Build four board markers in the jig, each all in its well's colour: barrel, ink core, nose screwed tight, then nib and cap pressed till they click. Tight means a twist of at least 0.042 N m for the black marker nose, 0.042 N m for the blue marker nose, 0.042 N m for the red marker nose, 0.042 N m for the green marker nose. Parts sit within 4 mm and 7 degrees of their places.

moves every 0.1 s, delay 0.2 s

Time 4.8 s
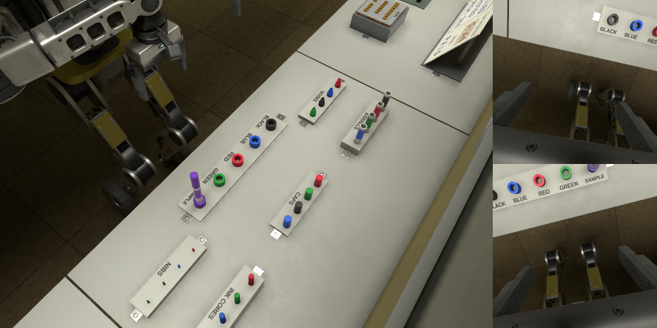C556 R456656406500600500438500421110e397613367 L506649471500600500438500421110e501605542

hold
B504500500
B513500501
B526500501
B539500502
B550500502
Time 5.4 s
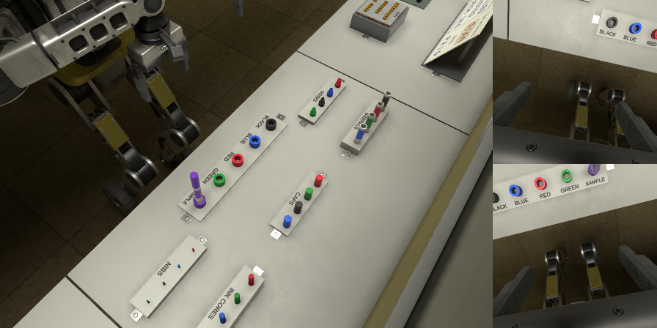C556 R461656403500600500439500421110e401613364 L510649468500600500439500421110e505605539

B557500503
B561500503
B562500503
B560500503
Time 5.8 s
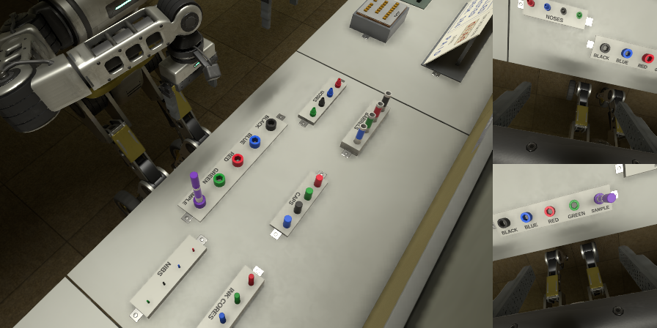C556 R481656388500600500439500421110e421613349 L530649454500600500439500421110e523605525

B556500502
B549500502
B539500502
B527500501
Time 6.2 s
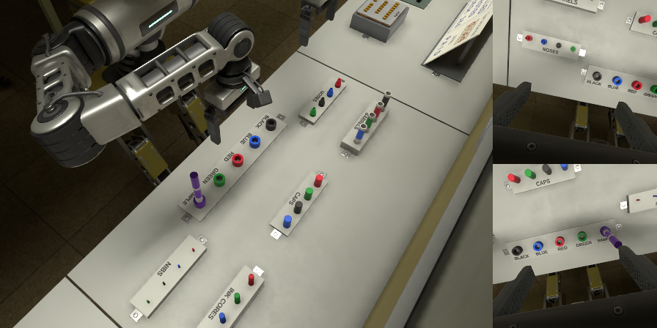C556 R501656374500600500440500420110e442613334 L550649439500600500440500420110e543605510

B514500501
hold
hold
hold
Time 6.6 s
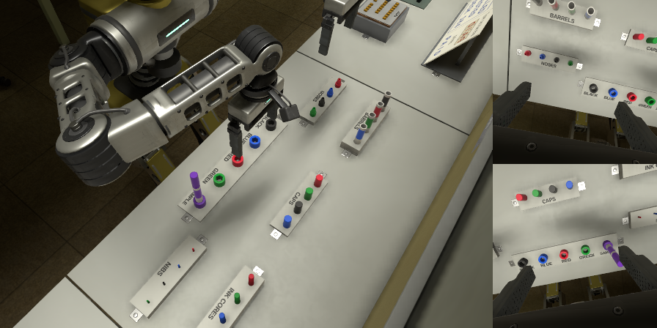C556 R508656369500600500440500420110e449613330 L556649435500600500440500420110e549605506

hold
hold
hold
R499505493500500500460 L505507498500500500460
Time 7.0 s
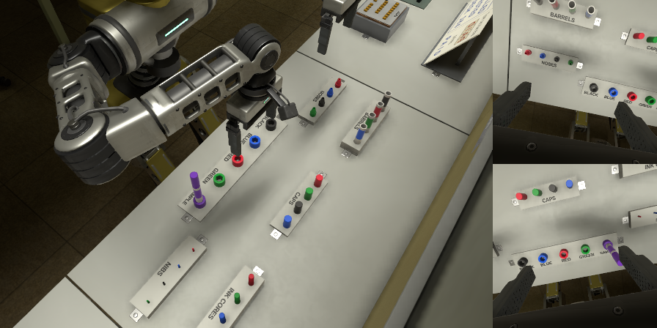C556 R507656370500600500440500420110e448613330 L556649435500600500440500420110e548605506

R498510484500501500460 L511515496500500500460
R496517473500501500460 L519526492500500500460
R495522465500501500460 L525534489
R494527459500502500463 L529539488500500500460
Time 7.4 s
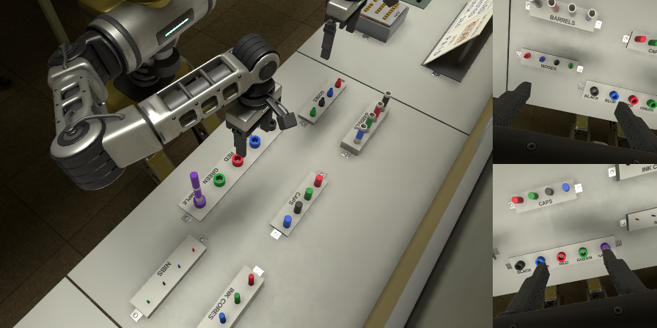C556 R506660363500600500439500420062e445616327 L560655434500600500440500420105e550607505

R494528456 L530541488500500500460e508512485
R493528456500501500500 L531542488500499499469e508512483
R493528456500502500500 L531542487e509516480
R494528456 L531542487e508517479
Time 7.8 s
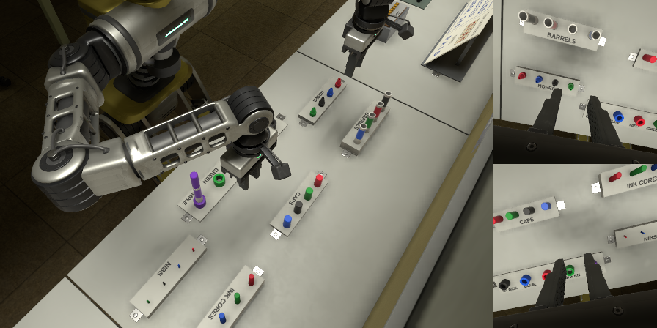C556 R504672344500600501438500422025e436624322 L574673428500600501441500420033e554613498

R494528456499501500500 L530541488499500500500e507517478
R494527456499502500500 L526537489
R493528456 L522531491
R494528456500502500500 L515523494
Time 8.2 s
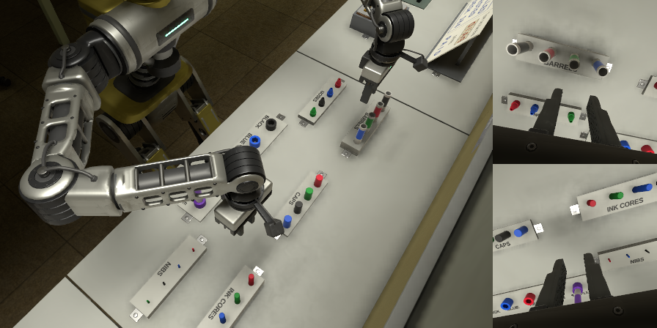C556 R502685325500600500436500423025e430630321 L586691424499600500441500419033e558621488

R494528458 L509515496
R494525463499501500500 L504507498
R495522469499502500500
R498517480
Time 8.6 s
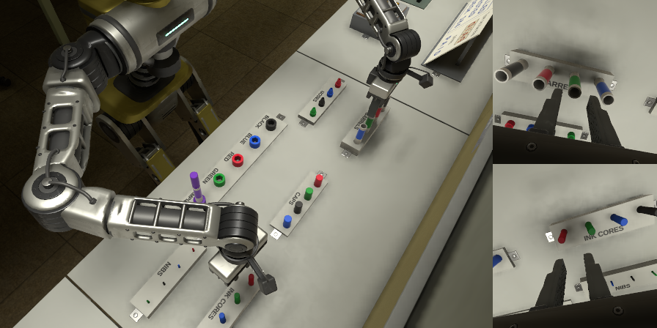C556 R499697306499600500434500425025e429636320 L591698422500600500441500419033e559625484

R499512489
R500506495
hold
hold
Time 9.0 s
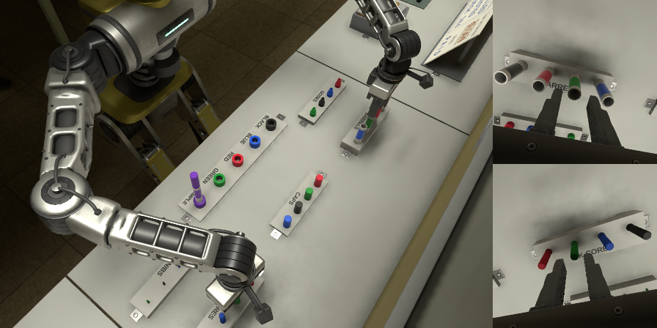C556 R498703300499600500433500426025e430638320 L591698422500600500441500419033e559625484

hold
hold
hold
R499499500
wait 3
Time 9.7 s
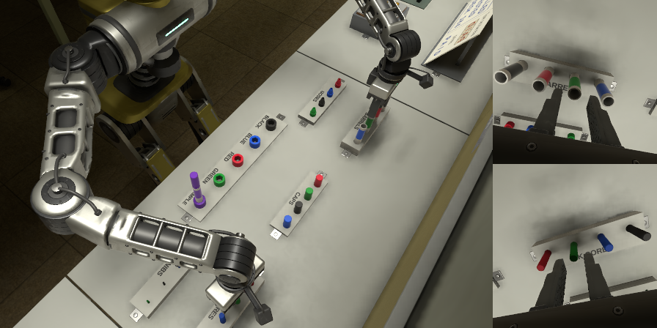C556 R498702300500600500433500426025e430638320 L591698422500600500441500419033e559625484

L499506501
L498511501
L499515501
L500515500
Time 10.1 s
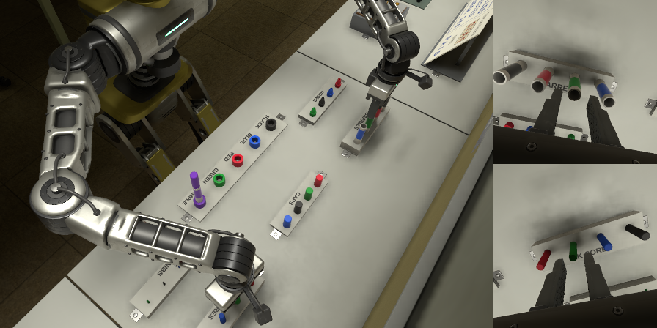C556 R498702300500600500433500426025e430638320 L590701422500600500441500419033e559626484

L500514500
L500512500
L500508500
L500504500
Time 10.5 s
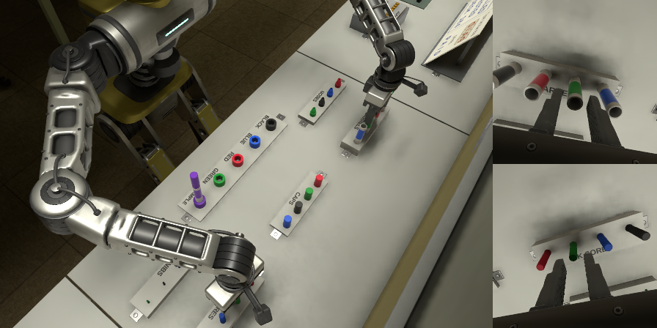C556 R498702300500600500433500426025e430638320 L590707422500600500441500419033e559629483

hold
hold
L500500499500500500482
hold
L500500500
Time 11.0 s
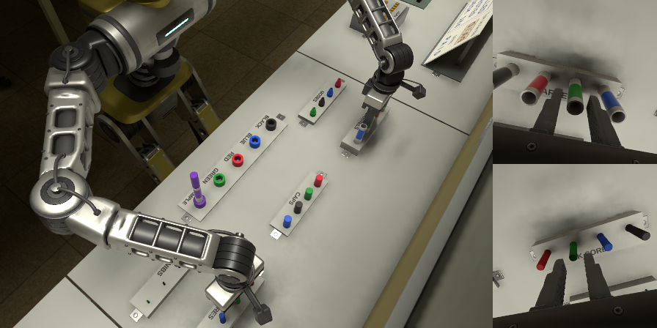C556 R498702300500600500433500426025e430638320 L591708422500600500441500419033e559630483

hold
hold
hold
L500495500
L500488500
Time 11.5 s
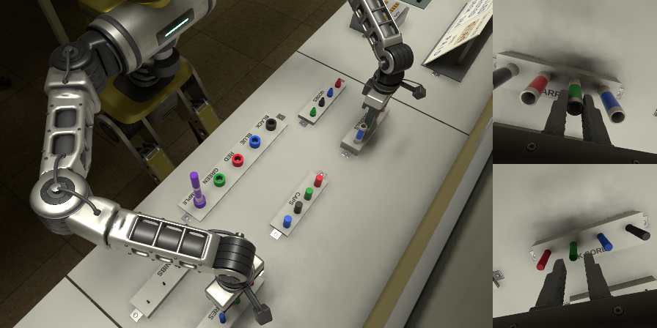C556 R498702300500600500433500426025e430638320 L591708422500600500441500419019e559630483

L500481500
L498477500
L490480500
L478486498
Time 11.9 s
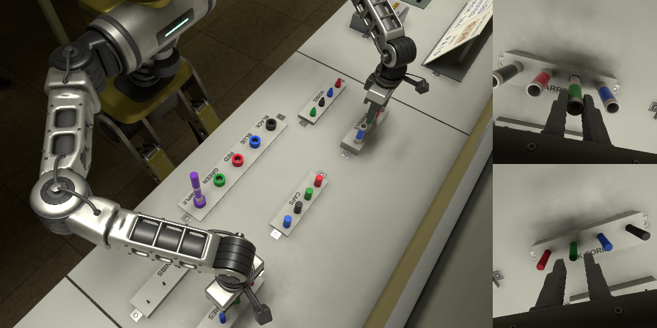C556 R498702300500600500433500426025e430638320 L590700422500600500441500419019e559626484

L464491494e498488505
L454494491e498488501
L448497488e498490497
L447498486e498491491
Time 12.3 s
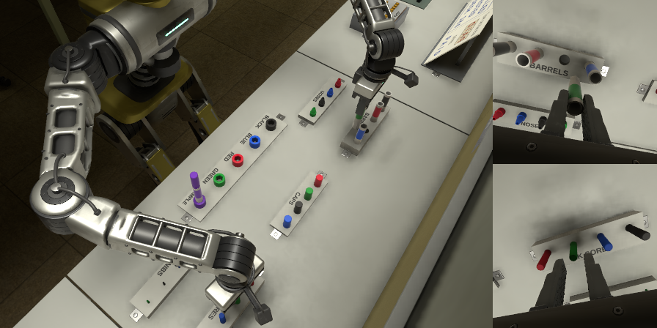C556 R498702300500600500433500426025e430638320 L576696419501600500441500419019e558621487

Re499495500 L448499483
L448500482
L448499481
L449499480
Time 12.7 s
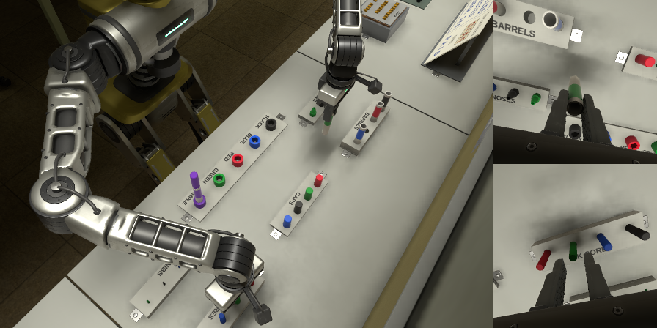C556 R498702300500600500433500426025e430637320 L553695412500600500441500419019e557618480

L449500479
L449500479
L449500478e487494460
L450500477e484494459
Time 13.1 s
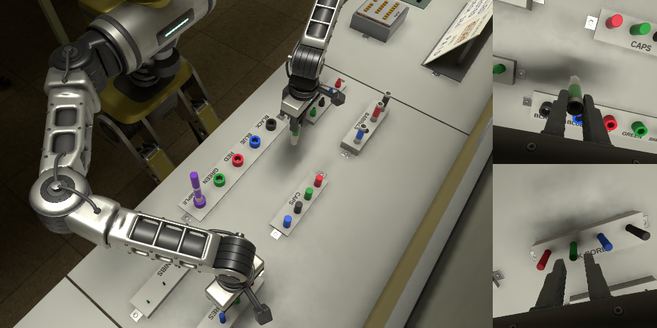C556 R498702300499600500433500426025e430637320 L530695403500600500441500419019e555616466

L450500477e482498459
L450501478e479500459
L451501477e475499460
L451501477e473502462
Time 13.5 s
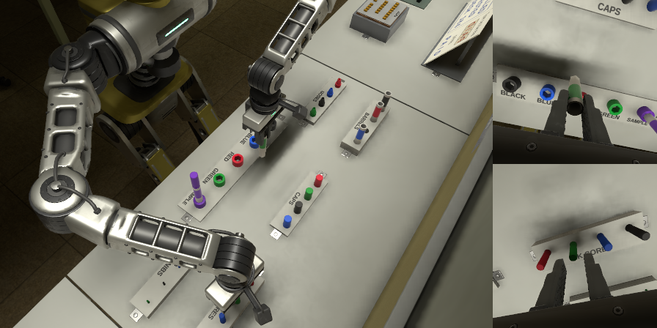C556 R498702300499600500433500426025e430637320 L508695392500600500441500419019e547614447

L456501480e474504467
L463502484e476503473
L474503488
L484504493
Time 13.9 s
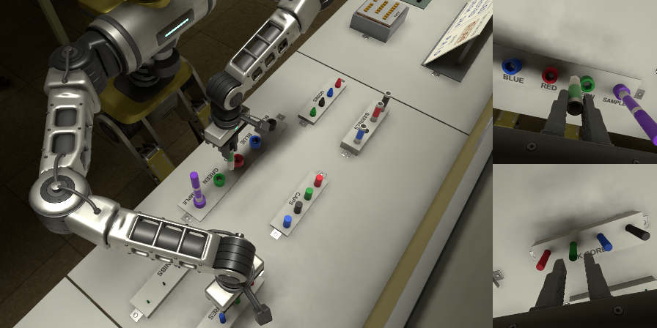C556 R498702300500600500433500426025e430637320 L489696383500600500441500419019e535615432

L493502497
L498501499
hold
L500500500
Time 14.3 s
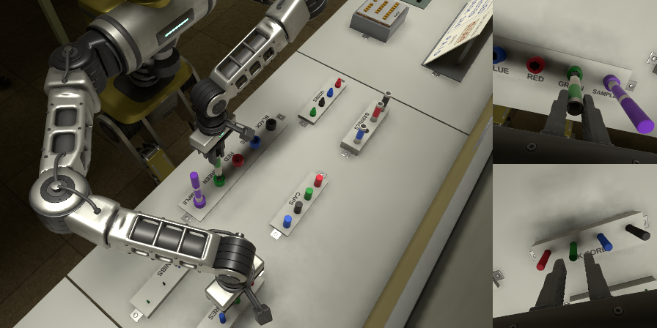C556 R498702300500600500433500426025e430637320 L485697381500600500441500419019e532616429

R500501500 L500500500
R501506501 L500504500
R501511502 L501509500
R500512502 L501511500
R500511501 L500511500
